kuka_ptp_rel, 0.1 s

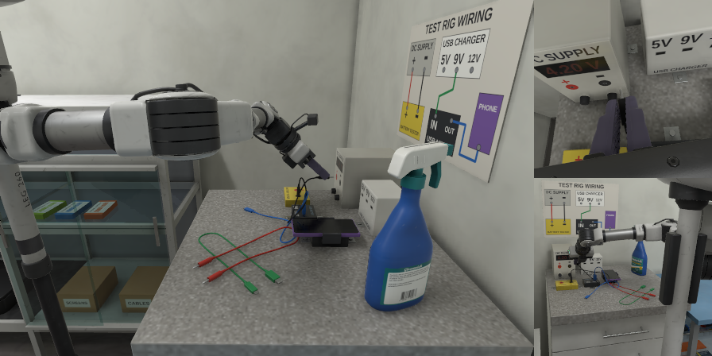R joints 13 95 -96 96 -133 73 84, 840 332 105, 72 12 -68, 16 -99 0, 9. Torso joints 664. Base. Camera 737 -463 373, -6 94 -34, 100 6 0

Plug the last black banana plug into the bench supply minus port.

PTP_REL {A1 -2.59, A2 -0.77, A3 -0.83, A4 -2.41, A5 -1.24, A6 1.60, A7 2.27}
GRIP(0.0)
